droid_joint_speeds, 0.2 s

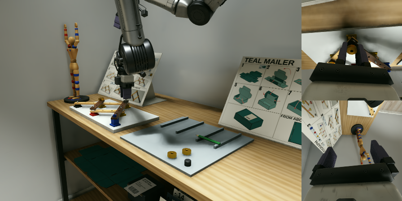R joints 54 -17 -57 73 39 -90 10, 494 237 396, 15 35 -93, -85 53 6, 94. L joints 0 -12 13 92 -12 -90 101, 390 233 76, 0 1 -100, -91 -40 0, 26. Torso joints 542. Camera -702 146 336, 97 -3 -25, -3 -100 -1

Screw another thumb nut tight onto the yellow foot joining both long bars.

[0.00, 0.00, 0.00, 0.00, 0.00, 0.00, 0.00, 0.00, 0.01, 0.01, 0.01, -0.09, 0.01, 0.08, 0.01, 1.00, 0.000]
